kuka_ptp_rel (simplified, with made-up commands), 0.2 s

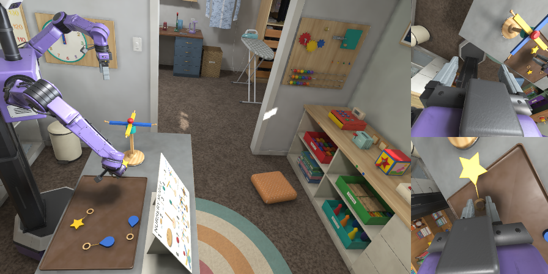R joints 147 58 -27 94 11 -56 -77, 358 -482 119, 8 49 -87, 68 -66 -31, 29. L joints 131 7 76 81 97 109 -146, 418 -50 453, 0 0 -100, 0 -100 0, 94. Torso joints 817. Base. Camera 230 -1433 992, 45 70 -56, 88 -47 12

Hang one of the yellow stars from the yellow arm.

R: PTP_REL {A1 -0.88, A2 -1.29, A3 0.21, A4 -2.24, A5 10.99, A6 -6.67, A7 19.33}
R: GRIP(18.8)
L: PTP_REL {A1 0.02, A2 0.05, A3 0.02, A4 0.08, A5 0.01, A6 -0.02, A7 0.04}
